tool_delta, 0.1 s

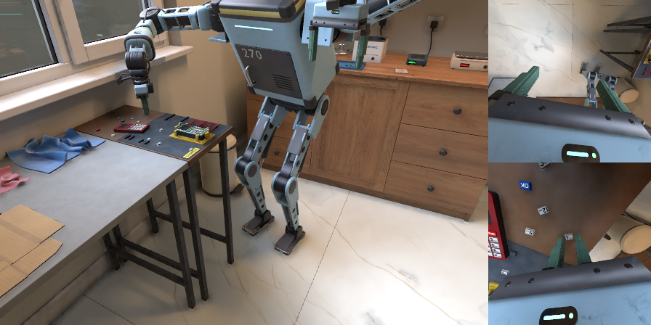R -428 507 1273, 0 100 0, -24 0 97, 21. L 214 194 790, 0 100 0, -76 0 65, 110. Base. Camera 1288, -1 52 85, 100 3 0

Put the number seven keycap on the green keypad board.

R500500505 L500500500 B500500500
